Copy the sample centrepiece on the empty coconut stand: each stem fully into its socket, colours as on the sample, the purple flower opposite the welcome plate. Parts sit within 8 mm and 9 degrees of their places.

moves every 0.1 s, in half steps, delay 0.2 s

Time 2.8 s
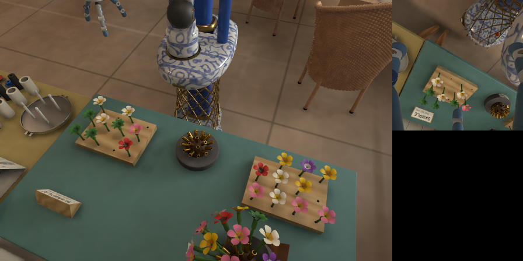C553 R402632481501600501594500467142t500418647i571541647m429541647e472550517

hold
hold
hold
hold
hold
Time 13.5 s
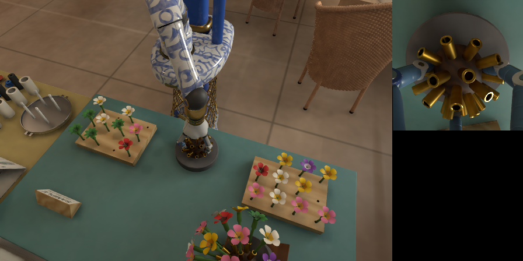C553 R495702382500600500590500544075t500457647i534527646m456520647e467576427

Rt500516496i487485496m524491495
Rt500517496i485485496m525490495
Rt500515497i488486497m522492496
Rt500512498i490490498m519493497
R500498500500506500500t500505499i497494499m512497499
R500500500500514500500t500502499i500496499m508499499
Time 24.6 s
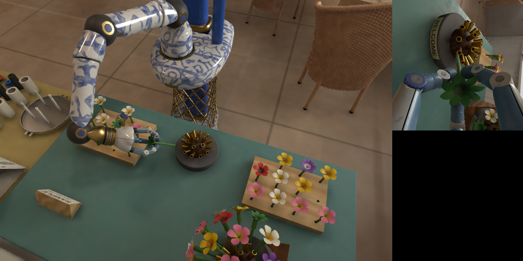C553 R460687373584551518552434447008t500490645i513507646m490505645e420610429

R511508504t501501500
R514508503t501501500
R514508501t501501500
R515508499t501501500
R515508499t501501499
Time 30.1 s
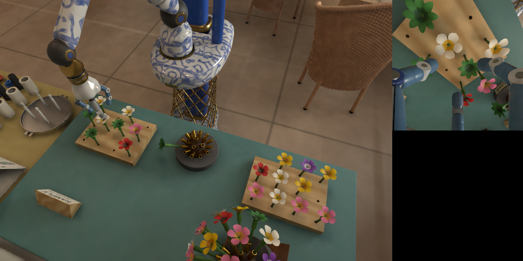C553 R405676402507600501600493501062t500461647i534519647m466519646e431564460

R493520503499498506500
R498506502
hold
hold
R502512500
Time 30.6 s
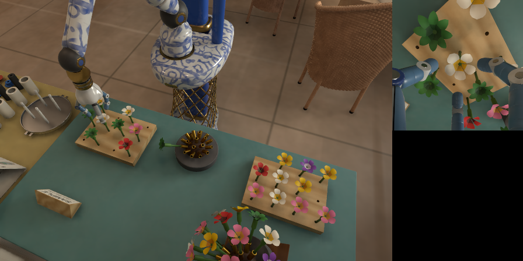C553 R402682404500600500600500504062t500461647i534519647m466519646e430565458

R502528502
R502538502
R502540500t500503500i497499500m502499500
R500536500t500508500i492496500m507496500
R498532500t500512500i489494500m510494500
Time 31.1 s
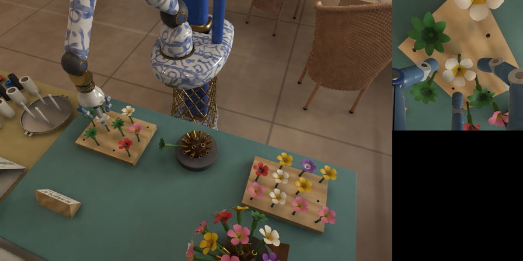C553 R402688404500600500600500504062t500461647i534519647m466519646e428568456

R500524500t500512500i489494500m510494500
R500516500t500512500i489493500m510494500
R500510500t500512500i489493500m510494500
R500506500t500512500i489493500m510494500
Rt500505500i495497500m509495500
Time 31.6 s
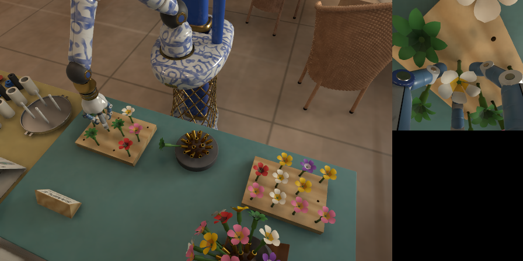C553 R402695404500600500600500504031t500478647i520512647m479512647e426571453

Rt500504500i495497499m505497500
Rt500505500m501500500
Rt500503499i495498498m504498498
Rt500506497i491495496m509495495
Rt500505496i490495495m511494494
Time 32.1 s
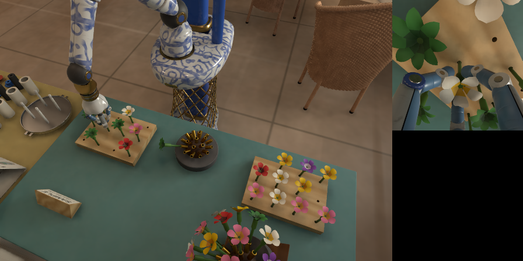C553 R402696404500600500600500504013t500487647i513507647m486508647e426571453

hold
Rt500503498
Rt500502499
hold
Ri491497496m511496495
R500498500
R500488500
R500472500
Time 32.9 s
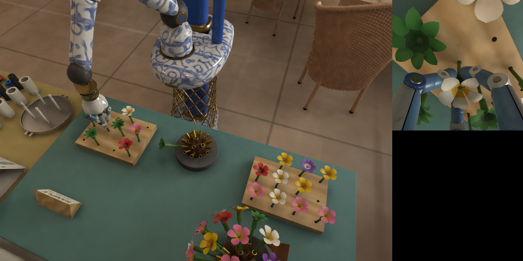C553 R403696404500600500600500504009t500490645i511506646m487507646e426571453

R500446502
R504422501500500502500
R516408501499500506500t500503499i489498495m512496494
R533404500499500508500t500504498i488498494m513496493
R551410500498500512500t500505498i486497493m515495492
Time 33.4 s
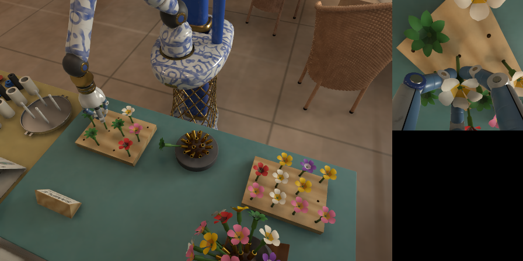C553 R403682404499600499600501504008t500490645i511505646m487506646e433563460

R565418498497500518500t500504498
R578428497496500522500m514496493
R586438496496500524500
R592448497496500524500
R594456496496500524500
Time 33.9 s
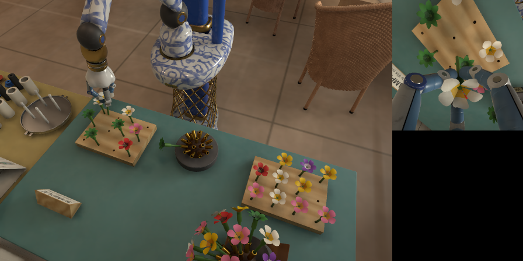C553 R419660403483598495598517503007t500491644i511505646m487506646e456550470

R598464496495500526500
R601470495495500526500t500503499i486498493
R603476495495500526500
R603482495495500526500
R603490493495500526500
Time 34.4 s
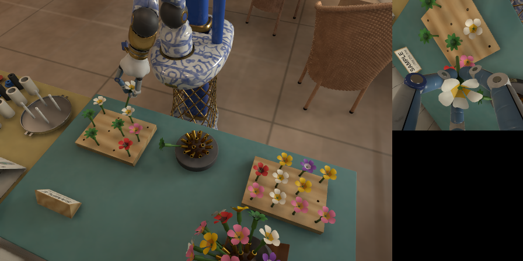C553 R444649402460591490591541502007t500491645i510505646m487506646e470547476

R605494494495500526500m515496493
R605500494495502526500
R605504494494502523500
R607510494494500523500t500502499
R605514494496500524500
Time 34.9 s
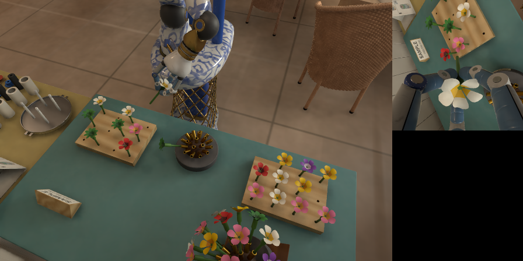C553 R472647401438578486578562500007t500491645i510505646m487506646e475551463

R605520494496500522500
R603526491496500520500
R601532493497500518500
R599536492497500518500
R598540490497500516500i486499493
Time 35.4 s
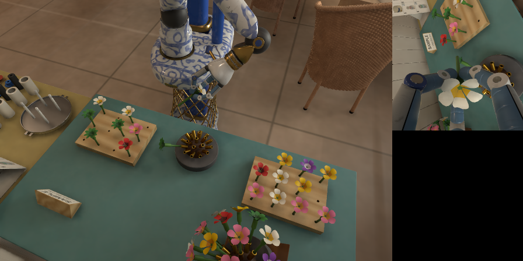C553 R500651398424563482564577497008t500490645i510505646m487506646e492565441

R596546490498500512500
R590554489499500506500e588576486
R584562487499500504500m516497492e587574500
R574570484t500501499e579578503
R559580481e564582498
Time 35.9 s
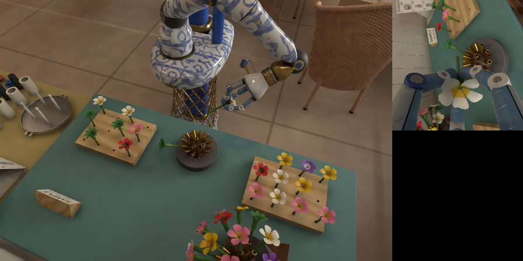C553 R525663396417553482555584495008t500490645i510505646m487506646e516587433

R527586477e536572491
R498582477e513554484
R479560482t499501500
R476534487
R485514495
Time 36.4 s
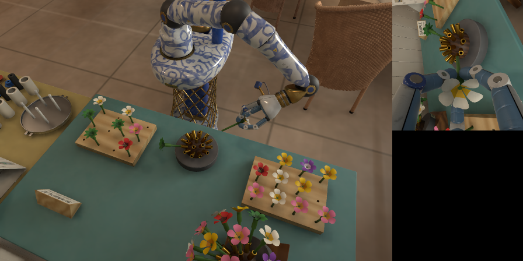C553 R534684391417552482554584494008t500490644i511505646m488506646e526604431

Rt500499501i490499496m511498495
R498498500500498498500
hold
Rm513497494
R498500500t500504498i492496496m508496496
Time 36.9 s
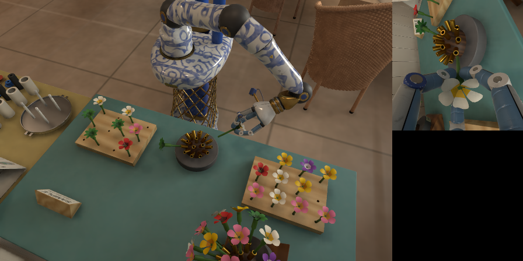C553 R532686390417553481555584495009t500489646i511505646m488506646e525603430

R492502499
R484502497500500498500m509496496
R482502497
R484504499500500498500i491498496
R484506497m509497496
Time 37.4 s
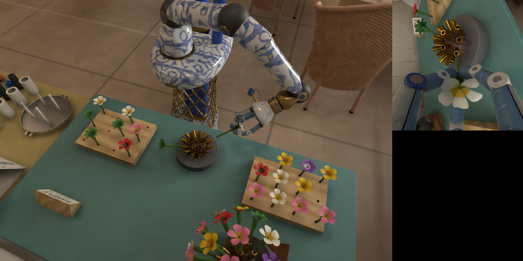C553 R529687389418554481555583495008t500490645i511504646m487506646e523602429

R485506495
R487508493
R489508494
R489510494m510498496
R487510493
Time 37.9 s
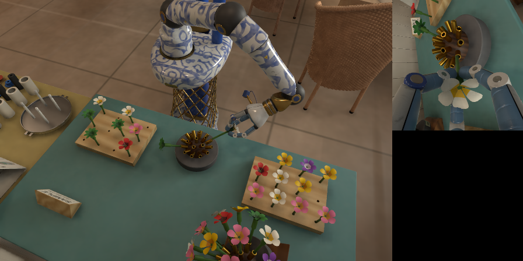C553 R525689388418554481556583495008t500490645i511504646m487506646e521602428

R483510495
R478512496i490498496
R478512496
R482510497i490499496
R490504498
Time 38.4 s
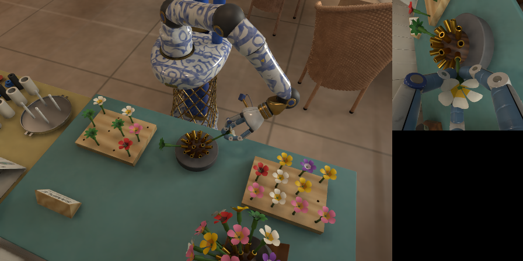C553 R521692387418554481556583496008t500490645i511505646m488506646e519602426

Rt500503498i489498495m511497495
Rt500504498i488497494m512496494
Rt500505498i487497494m514495494
R494504499t500504498i490498495m510497495
R498508500t500501500i497499499m504499499
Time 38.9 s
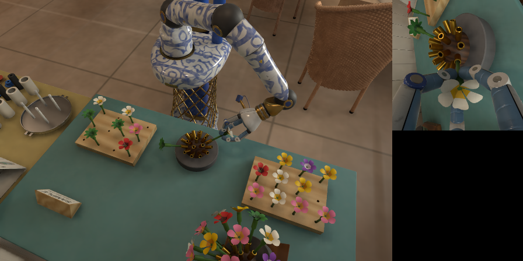C553 R520693387418554481556583496007t500490645i511504645m488506645e519602426

R500512500t500499500i501500500m500501500
R500510500t500499500i501501500m499501500
Rt500499499i501502500m498502500
Rt500499499i502502500
Rt500495499i505504500m495503500
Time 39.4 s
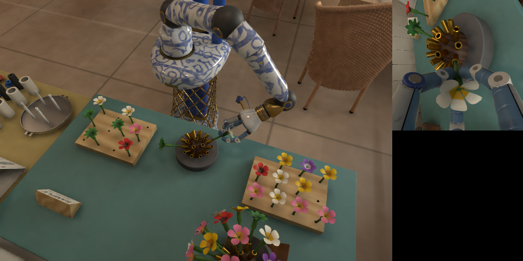C553 R520694387418554481556583495011t500487646i512505645m486506646e519603426

Rt500487501i510507501m490506501
Rt500479501i514509501m486509501
Rt500480501i515510501m485510501
Rt500488500m490507500
Rt500496500
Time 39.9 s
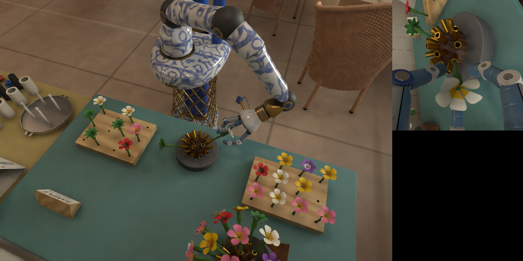C553 R520694387418554481556583495046t500467646i526514646m473515647e520603426

Ri503502500
hold
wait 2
R514490503t500498500i502501500m498501500
R529478508
R552462514498500498500m499501500
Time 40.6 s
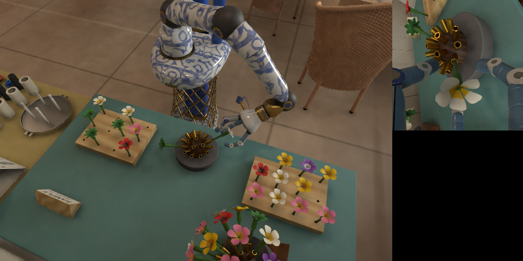C553 R521694387418554481556583495058t500463646i532518647m468519646e520603427

R561444520
R535424521500502490500
R492412519499504482500e453412513
R452416515498506477500e422394512
R428428513501506476500
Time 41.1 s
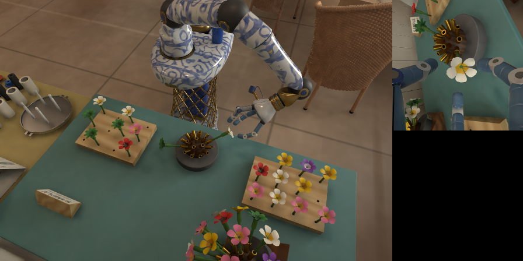C553 R531680391421559481561579494062t500461646i534519647m467520647e519592432

R413440510501506476500
R405448508501508476500
R401456508501508476500
R399464507501508476500
R397470505501508476500
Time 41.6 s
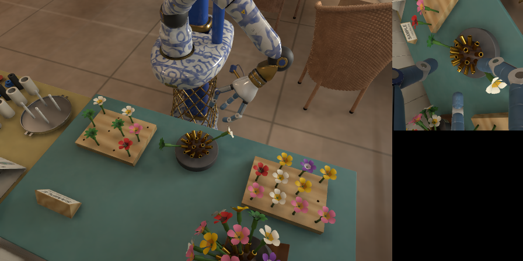C553 R511663394436575484577564490062t500461646i534519647m467520647e493565441

R395474505503508476500
R395482505503508476500
R395488505503508476500
R393492504503508476500
R391496504502508478500
